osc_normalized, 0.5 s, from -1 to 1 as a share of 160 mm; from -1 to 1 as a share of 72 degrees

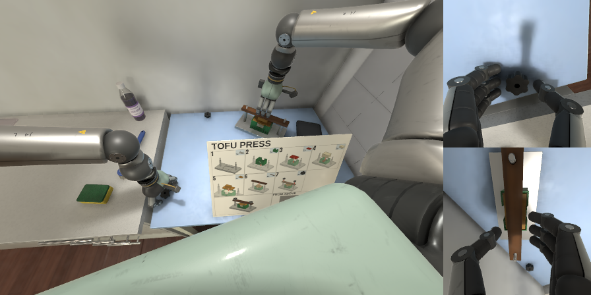R 562 -386 146, 3 -1 -100, -71 71 -3, 44, tips 0 -35 145, 23 26 147, 0 27 147, -23 28 147. L 369 130 21, 0 0 -100, -77 63 0, 52, tips 0 36 145, 23 -34 147, 0 -34 147, -23 -34 147. Base. Camera 124 -25 608, 54 -18 -82, -32 -95 0

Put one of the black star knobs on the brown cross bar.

[0.106, 0.409, 0.178, -0.068, -0.069, 0.378, 0.15, 0.000, 0.022, 0.006, 0.000, 0.000, 0.000, 0.000, 0.000, 0.000, 0.000, 0.000, 0.000, 0.000, 0.000, 0.000, 0.000, 0.000, 0.000, 0.17, 0.000, 0.000, 0.000, 0.000, 0.000, 0.000, 0.000, 0.000, 0.000, 0.000, 0.000, 0.000, 0.000, 0.000, 0.000]
